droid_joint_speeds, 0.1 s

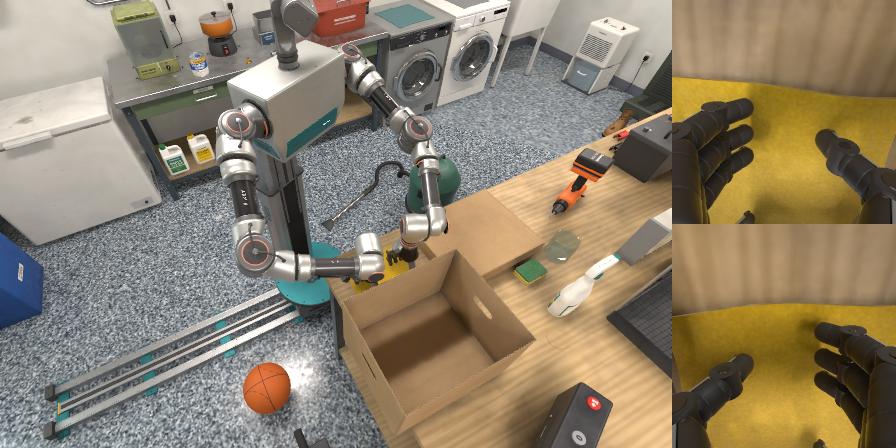R joints 59 39 -82 86 -112 75 68, 524 -206 932, 0 3 -100, -94 34 1, 49, tips 0 -34 144, 23 33 146, 0 33 146, -23 33 146. L joints 70 -5 -98 43 -96 72 29, 576 -69 934, -5 -3 -100, 93 -36 -3, 50, tips 0 35 145, 23 -33 146, 0 -33 146, -23 -33 146. Torso joints 888. Base. Camera 856 -732 2015, -42 48 -77, 78 63 -3

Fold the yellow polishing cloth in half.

[-0.05, -0.01, -0.01, -0.08, -0.02, -0.07, -0.05, 0.61, 0.000, 0.000, 0.000, 0.000, 0.000, 0.000, 0.000, 0.000, 0.000, 0.000, 0.000, 0.000, -0.09, -0.09, 0.02, -0.26, 0.04, -0.01, -0.17, 0.61, 0.000, 0.000, 0.000, 0.000, 0.000, 0.000, 0.000, 0.000, 0.000, 0.000, 0.000, 0.000, 0.000, 0.000, 0.000, 0.00]
